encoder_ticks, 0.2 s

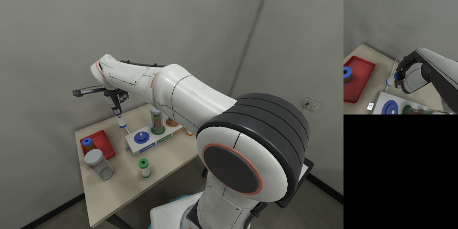R joints -28 -1 102 -28 51 11, 578 259 181, 1 0 -100, 98 20 1, 30, tips 22 41 176, 34 93 178, 9 93 177, -14 59 80, -31 59 73. Torso joints 315. Camera 22 134 609, 72 -21 -67, -28 -96 0
1725,2035,3207,1728,2631,2172,30,22,41,176,34,93,178,9,93,177,-14,59,80,-31,59,73,315

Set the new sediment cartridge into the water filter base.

1756,1948,3273,1755,2656,2106,16,25,78,163,31,73,172,8,75,170,-15,60,80,-30,59,72,315
